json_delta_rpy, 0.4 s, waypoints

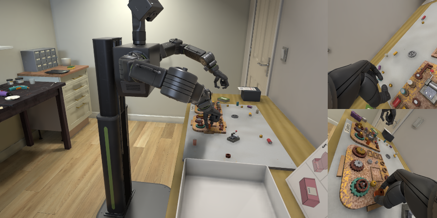R 407 -85 863, 0 0 -100, 68 74 0, 6, tips 14 26 105, 14 51 106, 6 38 52, -9 35 47, -18 35 43. L 480 282 949, 0 0 -100, -99 17 0, 6, tips 15 -26 90, 15 -53 91, 5 -36 62, -9 -34 55, -19 -34 49. Base. Camera 348 -1101 1314, -15 93 -35, 99 16 0

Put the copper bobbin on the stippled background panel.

{"right": {"position": {"x": 0.0, "y": 0.1, "z": -9.6}, "grip": 0.00, "thumb": {"thumb_x": 1.3, "thumb_y": 12.2, "thumb_z": -3.4}, "index": {"index_x": 0.9, "index_y": -11.5, "index_z": -4.0}, "middle": {"middle_x": 0.0, "middle_y": 0.1, "middle_z": 0.8}, "ring": {"ring_x": -0.2, "ring_y": 0.2, "ring_z": -0.2}, "little": {"little_x": 0.6, "little_y": -0.8, "little_z": 0.6}}, "left": {"position": {"x": -0.1, "y": -0.1, "z": 0.0}, "grip": 0.07, "thumb": {"thumb_x": 0.2, "thumb_y": 0.2, "thumb_z": -0.1}, "index": {"index_x": -0.1, "index_y": 0.1, "index_z": -0.1}, "middle": {"middle_x": 0.0, "middle_y": -0.2, "middle_z": -0.1}, "ring": {"ring_x": 0.0, "ring_y": 0.0, "ring_z": 0.1}, "little": {"little_x": 0.7, "little_y": 0.2, "little_z": -0.6}}}
